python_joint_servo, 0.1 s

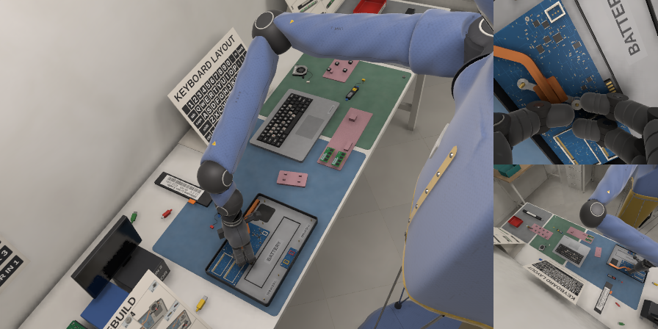R joints 80 19 -110 104 -66 -17 38, 629 35 21, 3 6 -100, -71 70 2, 1, tips 0 -13 158, 15 14 160, -15 7 158. Torso joints 819. Base. Camera 207 581 1239, 33 -55 -77, -92 -35 -14
arm.servo_j([1.388, 0.328, -1.918, 1.812, -1.154, -0.289, 0.656])
arm.gripper.move(0.001)
arm.move_thumb(0.000, -0.013, 0.158)
arm.move_index(0.015, 0.014, 0.160)
arm.move_middle(-0.015, 0.007, 0.158)
torso.move(0.819)
base.move(0.000, 0.000, 0.000)

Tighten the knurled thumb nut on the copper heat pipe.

arm.servo_j([1.387, 0.328, -1.916, 1.814, -1.158, -0.292, 0.706])
arm.gripper.move(0.000)
arm.move_thumb(0.000, 0.001, 0.149)
arm.move_index(0.015, -0.001, 0.153)
arm.move_middle(-0.015, -0.002, 0.153)
